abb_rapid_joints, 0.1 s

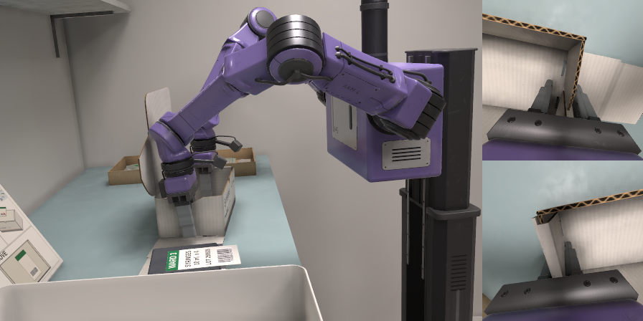R joints 137 8 31 105 -24 -53 72, 471 -96 24, 1 0 -100, 18 98 0, 13. L joints 122 22 42 91 -30 -77 56, 516 146 25, -10 2 -99, 18 98 0, 40. Torso joints 692. Base. Camera 483 1153 391, -8 -97 -22, -99 10 -7
T_ROB_R: MoveAbsJ [136.8,7.9,30.8,104.7,-24.3,-52.8,72.4], vmax, fine, tool0;
T_ROB_R: g_MoveTo 13.1;
T_ROB_L: MoveAbsJ [122.2,22.4,41.8,90.8,-30.4,-76.7,55.6], vmax, fine, tool0;
T_ROB_L: g_MoveTo 39.9;
Set_torso [691.7];
Set_base [0.0,0.0,0.0];

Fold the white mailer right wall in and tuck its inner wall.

T_ROB_R: MoveAbsJ [135.6,7.6,30.5,104.2,-24.8,-52.1,72.0], vmax, fine, tool0;
T_ROB_R: g_MoveTo 0.2;
T_ROB_L: MoveAbsJ [128.1,23.6,43.0,90.6,-24.2,-84.1,56.5], vmax, fine, tool0;
